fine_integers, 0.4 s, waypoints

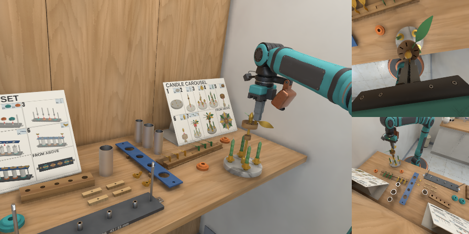R 408 -232 225, 0 1 -100, -12 -99 -1, 3. Camera 56 700 517, 59 -74 -32, -77 -64 8
40810,-23179,22499,-31298,1947,8,320

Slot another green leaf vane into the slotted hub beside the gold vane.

41411,-23228,25314,-31390,1952,-12,660
